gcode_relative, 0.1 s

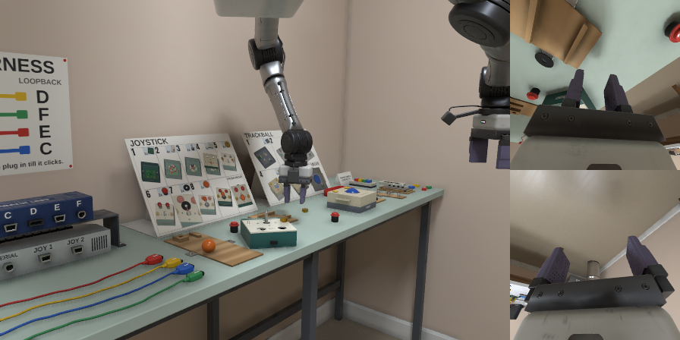R 537 87 247, 0 0 -100, 0 100 0, 94. L 141 421 84, 0 0 -100, 95 -32 0, 36. Base. Camera -45 -825 362, 5 99 -15, 100 -5 1

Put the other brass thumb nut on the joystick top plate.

T2 G91 G1 X7.8 Y20.6 Z-4.5 A0.2 B0.0 C10.9 S35.8
